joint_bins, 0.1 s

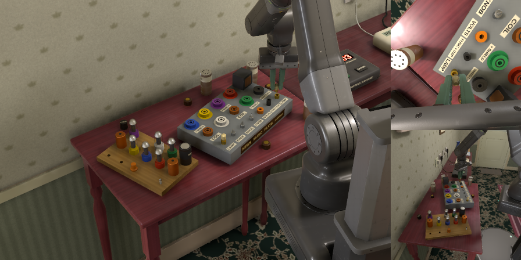R joints -2 43 96 0 41 -161, 519 -47 896, 0 0 -100, 29 96 0, 13. Torso joints 494. Camera -954 607 2025, 75 -20 -63, -28 -96 -3

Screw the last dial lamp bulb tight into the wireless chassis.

129 128 127 130 129 122 16 128
